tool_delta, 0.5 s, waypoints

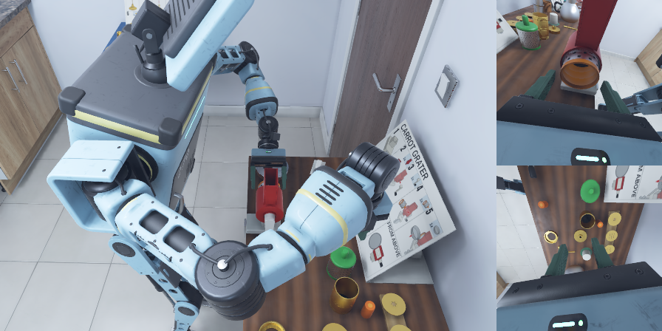R 220 666 458, 1 100 0, 99 -1 17, 45. L 67 873 792, -1 33 -94, -100 0 1, 86. Base. Camera 1798, 0 70 71, 100 0 0

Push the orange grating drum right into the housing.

R500500500499501500500 L493500489499499500500 B500500500
